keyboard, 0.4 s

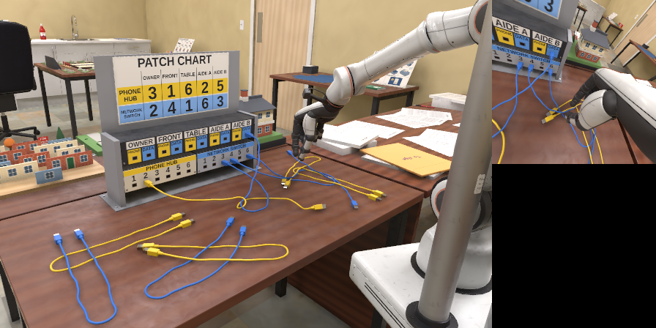R 183 400 1168, -17 98 -6, -31 0 95, 6, tips 22 47 177, 22 86 178, 9 62 105, -14 57 94, -31 55 85. Base. Camera 508, 1 36 93, 100 -2 0

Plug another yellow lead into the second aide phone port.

> a3 f5 w20 q14
